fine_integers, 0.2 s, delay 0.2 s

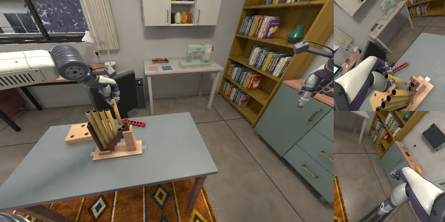R 626 -369 1120, 0 0 -100, 87 -50 0, 96, tips 15 -12 123, 21 106 124, 4 106 125, -13 107 122, -28 104 102. L 512 354 1061, 0 0 -100, -100 -8 0, 8, tips 15 -35 124, 24 -58 125, 6 -60 125, -10 -43 56, -22 -42 51. Base. Camera 134 21 1359, 77 19 -62, 24 -97 0
62566,-36938,112015,27180,15743,-2,9600,1494,-1202,12307,2111,10563,12425,395,10632,12533,-1255,10667,12163,-2813,10436,10223,51245,35400,106142,23125,-21260,11,839,1540,-3518,12394,2355,-5761,12467,596,-5953,12518,-983,-4273,5598,-2198,-4200,5090,0,0,0

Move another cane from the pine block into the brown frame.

62524,-36931,112039,27178,15741,1,9600,1492,-1200,12307,2112,10562,12425,393,10631,12533,-1256,10666,12164,-2814,10435,10224,48372,34242,105762,23451,-21555,62,0,1639,-5049,11865,2210,-5087,12260,544,-5046,12112,-1002,-4250,5577,-2138,-4139,5097,2,4,1
